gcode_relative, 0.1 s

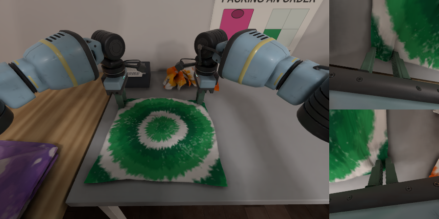R 681 -132 13, 0 0 -100, 100 1 0, 8. L 671 156 13, 0 0 -100, -100 0 0, 33. Base. Head 0 42. Camera 242 0 363, 74 0 -67, 0 -100 0

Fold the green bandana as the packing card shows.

T1 G91 G1 X0.0 Y0.0 Z0.0 A0.0 B0.0 C0.0 S5.0
T2 G91 G1 X-1.3 Y0.0 Z0.0 A0.0 B0.0 C0.0 S30.7
